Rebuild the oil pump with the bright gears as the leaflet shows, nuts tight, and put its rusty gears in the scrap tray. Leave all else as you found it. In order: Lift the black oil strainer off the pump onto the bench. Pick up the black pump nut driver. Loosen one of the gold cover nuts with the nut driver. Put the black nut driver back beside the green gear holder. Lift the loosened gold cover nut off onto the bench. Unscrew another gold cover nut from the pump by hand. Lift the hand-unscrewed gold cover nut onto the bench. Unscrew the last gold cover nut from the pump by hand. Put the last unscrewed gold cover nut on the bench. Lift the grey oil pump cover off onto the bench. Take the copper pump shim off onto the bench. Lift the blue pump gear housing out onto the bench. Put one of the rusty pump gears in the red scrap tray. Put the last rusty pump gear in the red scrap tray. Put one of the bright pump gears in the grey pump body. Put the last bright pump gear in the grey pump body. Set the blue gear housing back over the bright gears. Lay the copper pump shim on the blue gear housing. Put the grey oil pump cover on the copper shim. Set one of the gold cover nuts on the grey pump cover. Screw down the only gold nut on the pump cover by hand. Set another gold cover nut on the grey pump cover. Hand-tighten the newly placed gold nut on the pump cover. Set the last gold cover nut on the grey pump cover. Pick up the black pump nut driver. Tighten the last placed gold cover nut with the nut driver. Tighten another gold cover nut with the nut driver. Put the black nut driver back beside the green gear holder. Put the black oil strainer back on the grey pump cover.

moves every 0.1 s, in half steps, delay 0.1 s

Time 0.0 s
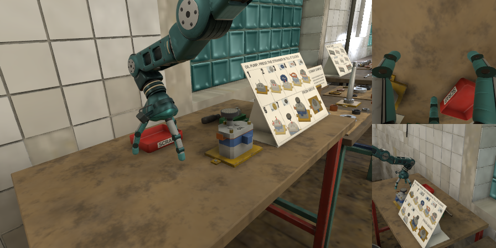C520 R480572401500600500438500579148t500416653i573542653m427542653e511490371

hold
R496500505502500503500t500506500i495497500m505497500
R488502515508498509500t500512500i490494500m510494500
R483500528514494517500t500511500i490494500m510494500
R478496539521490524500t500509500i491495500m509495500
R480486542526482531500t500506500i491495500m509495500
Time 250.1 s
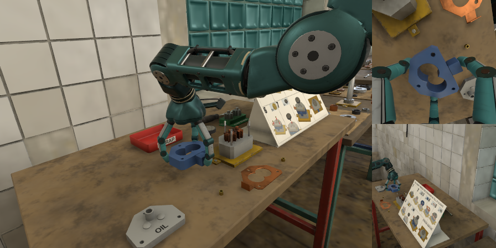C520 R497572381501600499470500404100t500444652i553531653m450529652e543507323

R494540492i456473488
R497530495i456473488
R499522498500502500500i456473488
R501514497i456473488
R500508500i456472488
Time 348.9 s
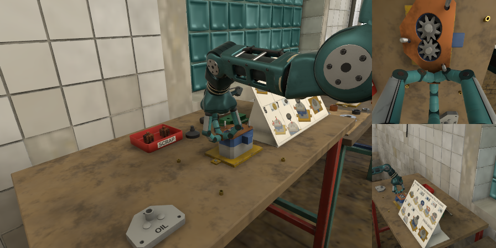C520 R521569400505600505520504402000t500494635i506503636m490506637e558512324

R500502500498500501500t500514487i480488478
Rt500507492i487492485m516491484
Rt500493500i502501496m502499495
Rt500483501i514508500m490506499
R499500498t500483504i516509502m488507501
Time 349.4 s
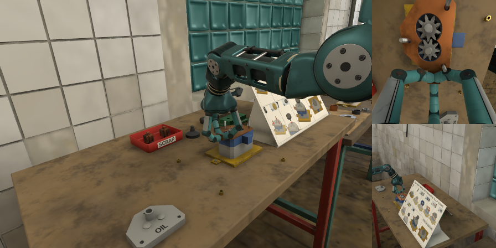C520 R521570400505600504520503402007t500487634i509505633m489506634e558512325

Rt500488502i515509503m487507502
Rt500493502i506504501m495503501
Rt500496500
R501500502t500499500
hold
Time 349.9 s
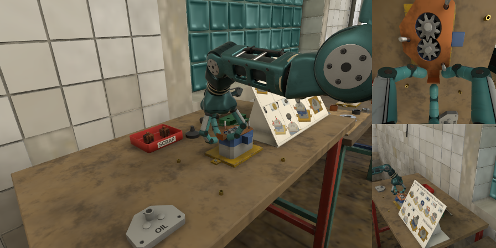C520 R521570400505600504520503402034t500474636i522513636m478512636e558512325

Rt500501500
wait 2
R500486500
R499472498t500501500i498499500m501499500
R492462491t500502499i497498499m503498499
R483464478t500501500i499499500m501499500
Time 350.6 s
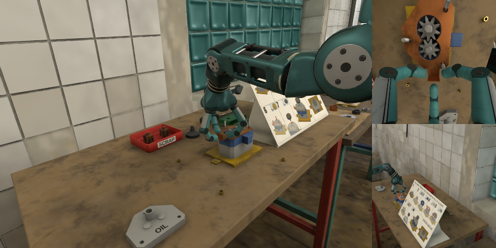C520 R521566400505600504520503402032t500476636i521512636m479512636e558512324

R467476455t500502499i497498499m503498499
R451490434500504500500t500500501i500500501m499500501
R437504417498512501500
R432510411498522504500
R431516409498532504500
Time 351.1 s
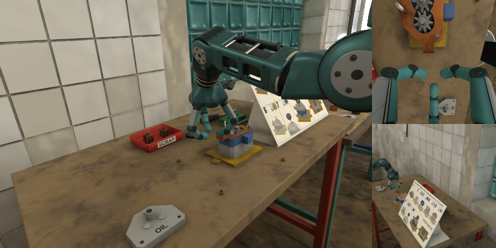C520 R510562385504600504514503401029t500477637i519511636m480511636e555514317

R432518411498542504500
R430520412498546504500
R429522410498546504500
R429524410498540504500
R432524413498530504500
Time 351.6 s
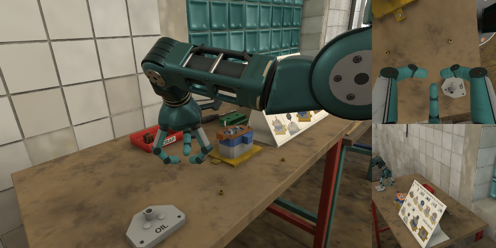C520 R492567362502600502478502402029t500477637i520511637m480512637e544511311

R439524421497518502500
R447522429497508502500
R459522443
R466520458498498501500
R480520475
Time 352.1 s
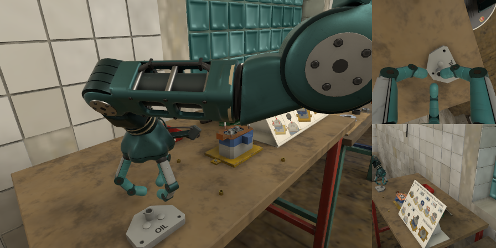C520 R479574344500600501467501406029t500477637i520511637m480512637e535508307

R489516488
R498512497
R499506498
hold
R500502500
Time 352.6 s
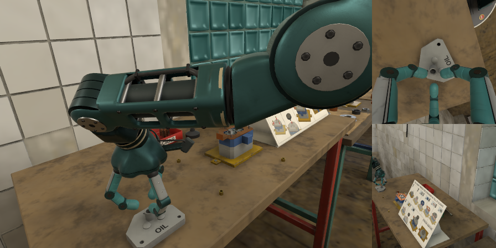C520 R476577341500600500468500405029t500477637i520511637m480512637e533507307

hold
hold
hold
R502510503
R502520506500498500500
R501528504
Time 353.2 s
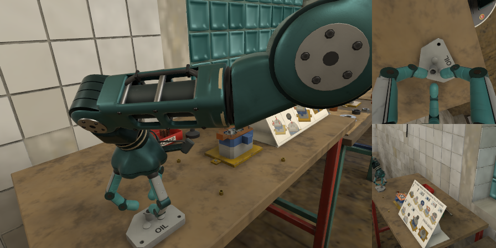C520 R477578342500600500468500405029t500477637i520511637m480512637e533507307

R499528503
R500526500
R500518500
hold
R500502500
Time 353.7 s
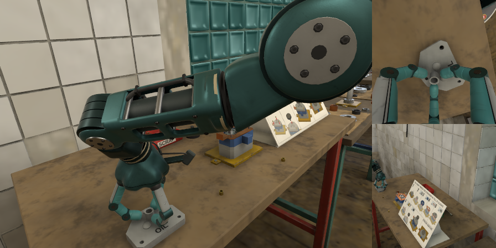C520 R476584342500600500469500405029t500477637i520511637m480512637e531505308

hold
Rt500505500i496497500m504497500
hold
Rt500505500i495497500m505497500
Rt500504500i495497500m505497500
Rt500504500i495497500m505497500
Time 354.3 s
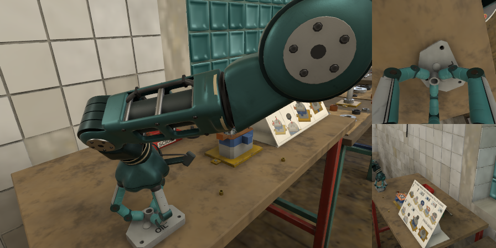C520 R476584342500600500469500405019t500482637i515509637m484509637e531505308

Rt500504500i500500499m505497500
Rt500500499i499499499m501499499
Rt500506495i489494492m510494492
Rt500511491i482490486m517491485
Rt500512491i482489485m518490485
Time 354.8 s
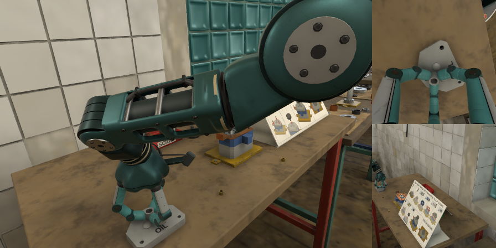C520 R476584342500600500469500405013t500485636i513507636m487507636e531505308

hold
Ri483490486
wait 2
R501488502
R502476503
R509466513500502500500
R521460524500504500500
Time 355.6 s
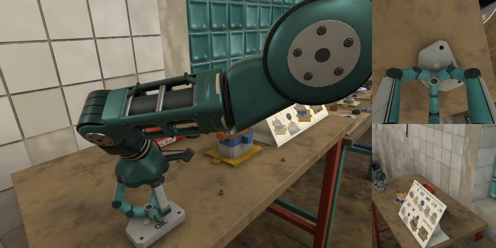C520 R477581343500600500468500405013t500485636i513507636m487507636e533507308

R531458539500506500500t500513491i481489484m519489483
R539458553500508500500t500515489i479488481m521488480
R547460565500508500500t500516487i477487478m523487477
R552462569500508500500
R554464572
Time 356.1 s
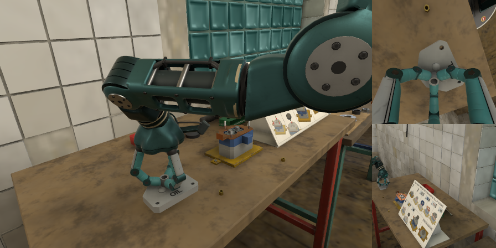C520 R487571357499600500462500407013t500485636i513507636m487507636e541510312

R555464574
R555468574499498498500
R556468576499494498500
R553468575500492500500
R554468577502490499500
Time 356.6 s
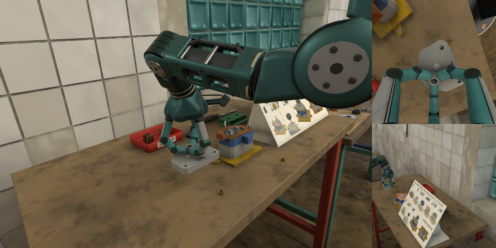C520 R501563376500600499465499406013t500485636i513507636m487507636e547511319

R553468575502490499500
R556466576502492499500
R556468576501494502500
R556472576500496500500
R553474575
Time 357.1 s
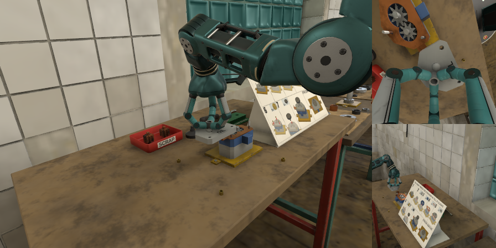C520 R514556393499600500471500404013t500485636i513507636m487507636e550510325

R551478572
R549484566500504500500
R545490559503506501500
R538498549503506501500
R530508540500504500500
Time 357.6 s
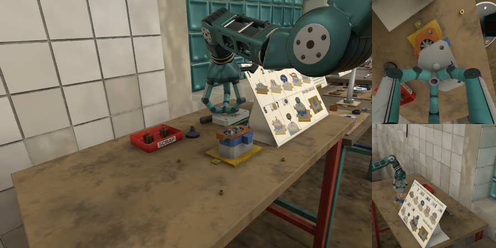C520 R528552412499600500468500405013t500485636i513507636m487507636e554505337

R522516529
R512522518
R504520507
R501514502
R502508499
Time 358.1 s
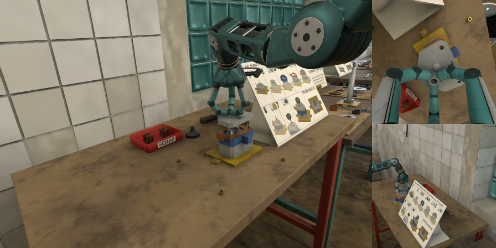C520 R531557416500600499468499405013t500485636i513507636m487507636e554503340

hold
R502500499
hold
hold
hold
R499504498499500498500
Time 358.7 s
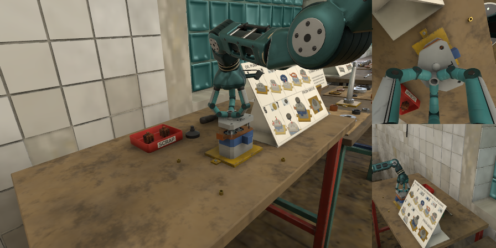C520 R531558416500600500468500405013t500485636i513507636m487507636e554503340

R499512498497498499500t500516489
R499518498497498499500
R502522499
R502522499
R500518500
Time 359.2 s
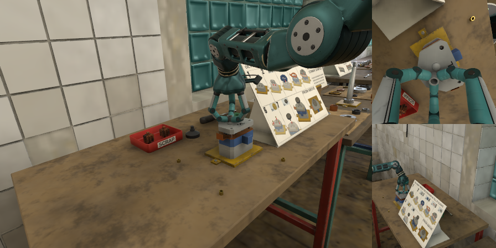C520 R531563416500600498468498405013t500485636i513507636m487507636e554503341

R500514500
R501510497
hold
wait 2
R499502498t500508494i487492490m514493489
Rt500500501i499500500m501500500
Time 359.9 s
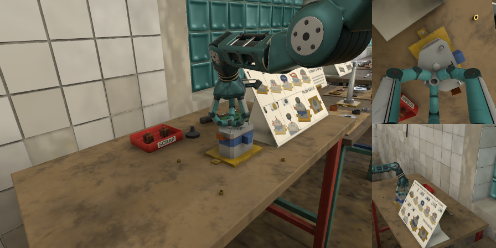C520 R531565416500600499468499405013t500485636i513507636m487507636e554503341

Rt500499500i501500500m499500500
Rt500498500i501501500m498501500
Rt500498500i502501500m498501500
Rt500497500i502501500m498501500
R500500500t500492501i507504500m493504500
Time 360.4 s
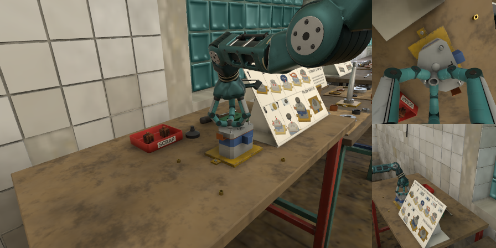C520 R531566416500600498468498405019t500482636i515509637m485509637e554503341

Rt500492500
Rt500496500
Ri502501500m498501500
hold
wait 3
R500486500
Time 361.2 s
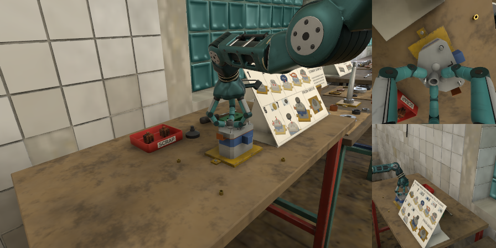C520 R531566416500600498468498405032t500476636i521512637m479512637e554503341

R500472500t500504500i497498500m503498500
R499462498t500503499i497498498m503498498
R498462489t500508496i489494494m511494494
R493466468500496500500t500500499i499499500m501499500
R485476442500494500500t500505497i493496496m507496496
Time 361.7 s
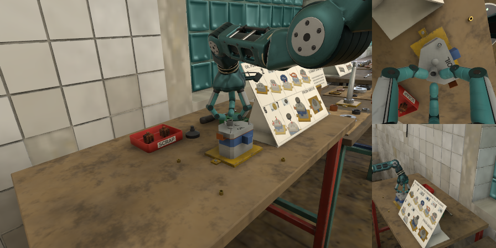C520 R530558415500600499469499405019t500481634i515509634m485509633e555504338

R478494418500490500500t500498502i503501503m497501503
R474512404500488500500t500501500i497498499m503498499
R473528400500488500500t500498503i503502503m497502503
R473536400500488500500
R474542401500486500500
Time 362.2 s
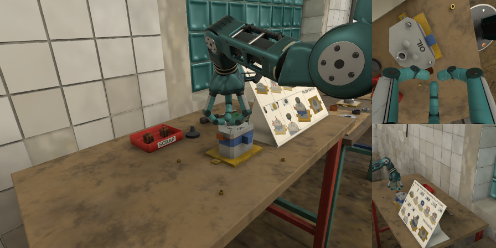C520 R525559393500600500477500403018t500481636i514508635m486508635e558514320

R474544404500486500500
R474548409500484500500
R477550412498484501500
R481552426498486501500
R484552441500488500500
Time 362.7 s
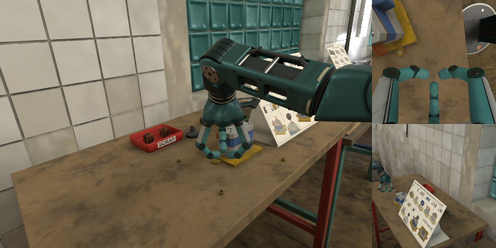C520 R519570371500600500489500401021t500480637i516509636m484509636e564518307

R489550459500490500500
R493546476
R498534489498498501500
R499522496
R499512498
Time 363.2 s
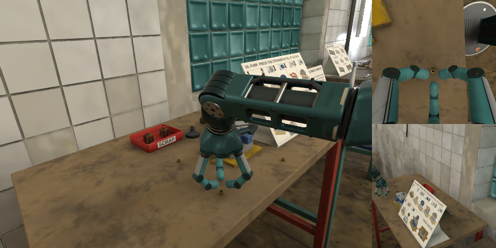C520 R516582361500600500496500400021t500480637i516509636m484509636e567519303

R500506500
hold
R500502500
hold
hold
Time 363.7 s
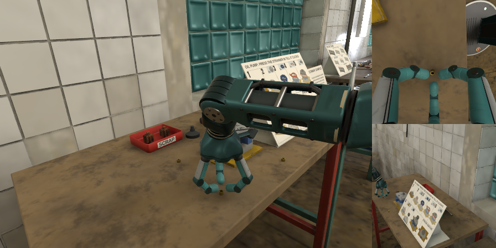C520 R516584361500600500496500400021t500480637i516509636m484509636e567519303

hold
R499500503500490500500
R499502503500482500500
R501506504500474500500
R499508503501468502500
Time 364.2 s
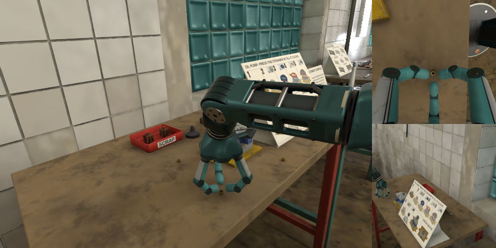C520 R516584362500600500505500400021t500480637i516509636m484509636e567519302

R499514503501474502500
R501518502500482500500
R500520500
R500516500
hold
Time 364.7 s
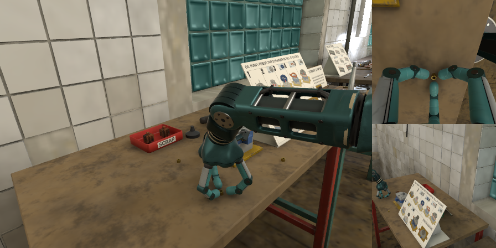C520 R516588362500600500521500402021t500480637i516509636m484509636e568519302

R500502500
Rt500503500i498499500m502499500
Rt500506500i496498500m504498500
hold
Rt500504500i496498500m504498500
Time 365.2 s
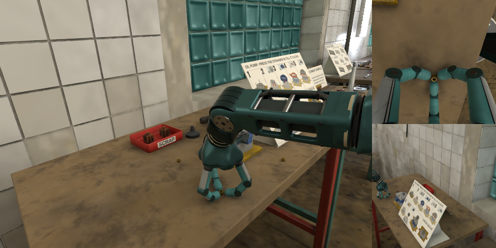C520 R516589362500600500521500402013t500486636i513508636m487508636e568519302

Rt500504500i496498500m504498500
Ri496498500m504498500
Rt500504500i496498500m504498500
Rt500501499i498499498m502499498
Rt500503497i494497495m506497495
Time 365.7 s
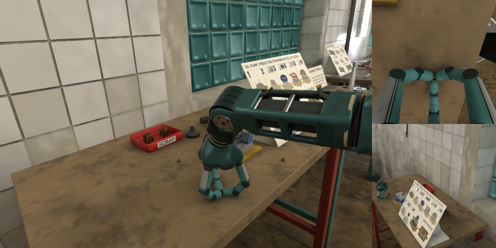C520 R516588362500600500521500402007t500489637i510506637m490506637e568519302

Rt500506494i491495492m509495492
hold
R500500500
Rt500505497
hold
hold
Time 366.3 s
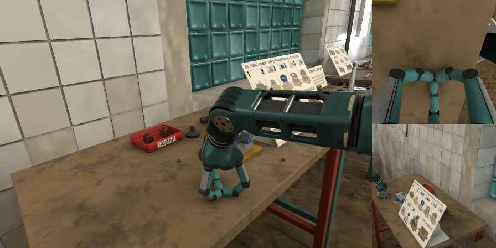C520 R516589362500600500521500402005t500490635i510506635m490506635e568519302

R501486502
R501470504
R505456518500502500500
R511448534
R517438554500502500500
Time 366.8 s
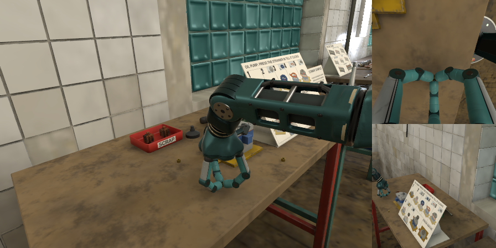C520 R517581365500600500520500402005t500490635i510506635m490506635e568519303

R522434567
R525434580500498500500
R527438583500494500500
R529442582500494500500
R528446580502494499500
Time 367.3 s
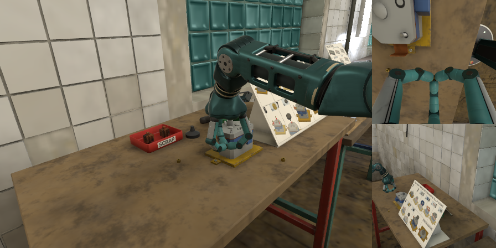C520 R523565385499600500523500403005t500490635i510506635m490506635e564517313

R526456574502498499500
R522466567
R518484555500504500500
R514500541
R509510523
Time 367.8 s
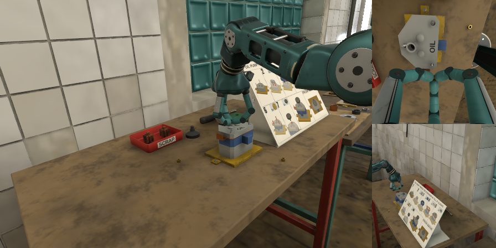C520 R529558400500600500522500403005t500490635i510506635m490506635e562513325

R504512509
R501510502
R499508498
hold
hold
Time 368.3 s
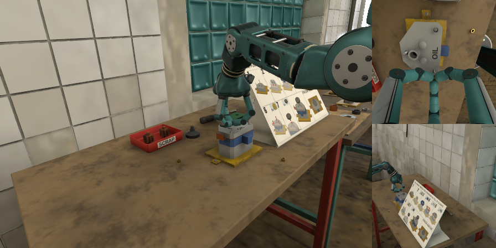C520 R529560401500600500522500403005t500490635i510506635m490506635e562513325

hold
R500506500500494500500
R498512501500490500500
R500518500500490500500
R500520500
R500518500
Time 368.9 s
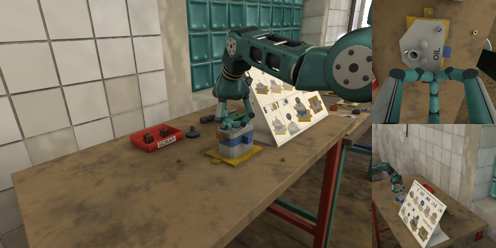C520 R529563402500600500528500404005t500490635i510506635m490506635e562513325

R500512500
hold
hold
hold
R500502500499546498500
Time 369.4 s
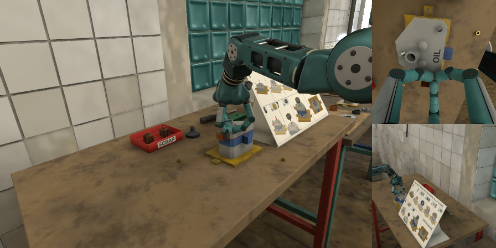C520 R529565401500600500528500404005t500490635i510506635m490506635e562513325

R499502498499592498500
R499502498500616500500
R499502498500620500500
R499502498500624500500
R499502498499624498500
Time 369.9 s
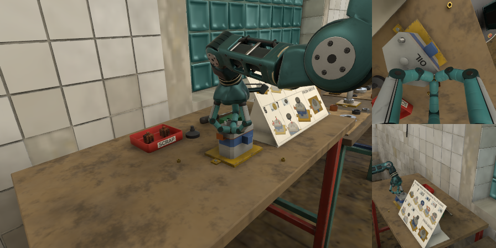C520 R529565401499600500439499421005t500490635i510506635m490506635e554508331

R499502498499624498500
R497502499499622498500
R497502499499622498500
R500502500499616498500t500504498i493496496m506496496
R500500500497580499500t500502499i497498499m502499499
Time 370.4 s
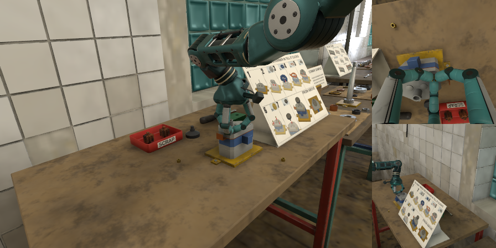C520 R529565401500600501401499514005t500489635i510506635m490506635e545493348

R500498500497532499500t500499500i501500500m499500500
R497500499498466501500t500499500m499501500
R497500499498414501500t500498500i502501500m498501500
R499500498500384500500t500498500i502501500m498501500
R499500498500378500500t500498499i502501500m498501500
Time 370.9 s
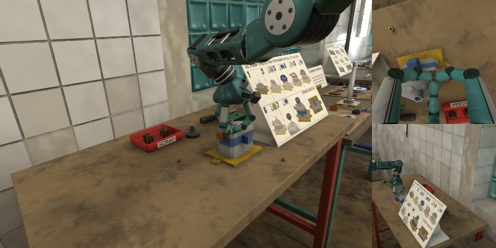C520 R529565402499600500402499481011t500486636i512507636m488507635e547498343

R501502497500378500500
R502500499500378500500
R502500499502378499500
R503500501503378501500t500499501m499501501
R502502499501380502500i501501501
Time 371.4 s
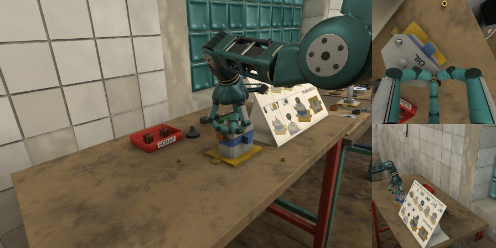C520 R529565401500600499471500404013t500485635i513507635m487507635e557511328

R502500499501386502500t500501501i500500501m500500501
R501500502501420502500t500504501i497498501m504498501
hold
R500502500500526500500t500501500i498499499m501499499
R501502497500580500500t500503498i496497497m504498497
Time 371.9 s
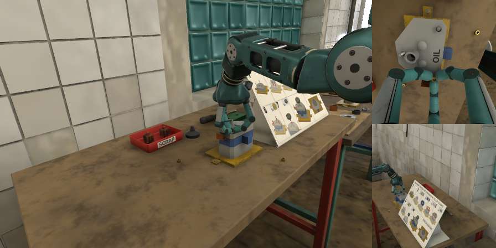C520 R529565401500600500520500402008t500488637i511506637m489506637e562513325

R499502498500612500500t500505496i493496494m507496494
R500502500500620500500t500508494i491495493m509495493
R498500501500622500500t500507495i492495494m508495494
R498498501499622498500i493496495
R498498501499622498500
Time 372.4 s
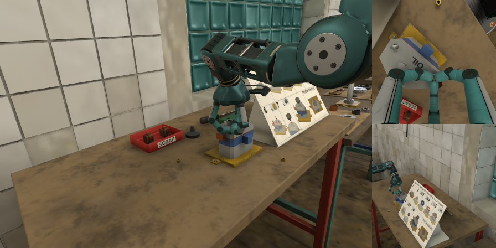C520 R529566401499600500426499432005t500489635i509505635m491505635e552506334

R500498500499622498500m507496495
R500498500500622500500
R500498500499620498500t500505497i493496496m506496496
R500498500499590498500t500503498i497498498m503498498
R500496500t500499500i500500501m501500500
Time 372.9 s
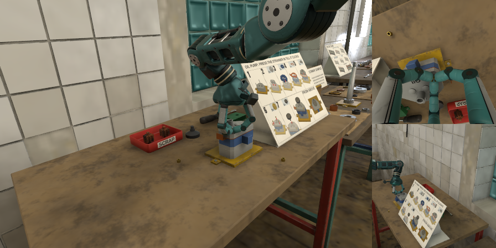C520 R529566401500600500403500525005t500489635i509505635m491505635e544490351

R500498500498478501500i501500500m499500500
R500498500498422501500t500498499i501501499m499501499
R499500498500388500500t500498499i502501499m498501499
R501500497500378500500m498501499
R502500499500378500500t500499500m498501500
